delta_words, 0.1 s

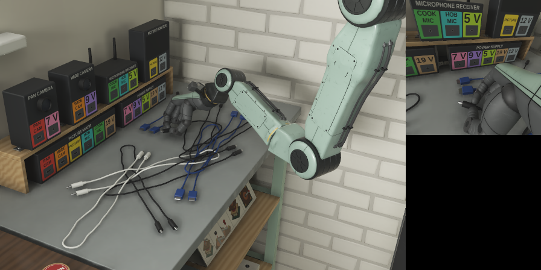R -87 694 1355, -45 86 -23, -47 0 88, 0, tips 22 41 128, 25 67 130, 8 53 80, -14 50 72. Base. Camera 707, 1 46 89, 100 -2 0

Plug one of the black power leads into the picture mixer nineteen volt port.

R left 2 up 6 near 1 cw 1 open 1t501504499i501495499m500500500r500500500 B500500500
